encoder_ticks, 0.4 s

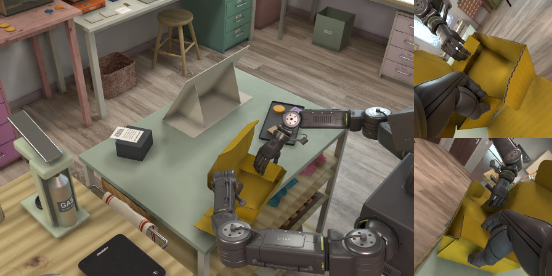R joints 75 40 -84 74 120 -58 -66, 571 -132 866, 3 13 -99, 8 99 13, 58, tips 13 7 105, 18 76 106, 3 79 104, -10 76 102, -24 78 91. L joints 79 34 -93 83 95 -44 -43, 579 67 845, 21 6 -98, -14 99 3, 0, tips 11 -31 103, 18 -42 105, 3 -41 106, -10 -38 100, -23 -42 91. Torso joints 674. Base. Camera -111 968 2027, 52 -58 -62, -74 -68 1
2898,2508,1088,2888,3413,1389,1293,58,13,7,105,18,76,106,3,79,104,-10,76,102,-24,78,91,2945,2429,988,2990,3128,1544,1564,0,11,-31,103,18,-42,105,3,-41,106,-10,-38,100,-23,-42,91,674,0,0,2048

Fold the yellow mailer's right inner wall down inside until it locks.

2925,2423,1034,2788,3355,1289,1226,43,12,10,105,18,76,106,4,72,106,-10,76,102,-24,78,91,2936,2418,989,2967,3139,1540,1542,0,12,-61,87,15,-19,92,3,-40,106,-10,-37,100,-23,-42,91,673,0,0,2048
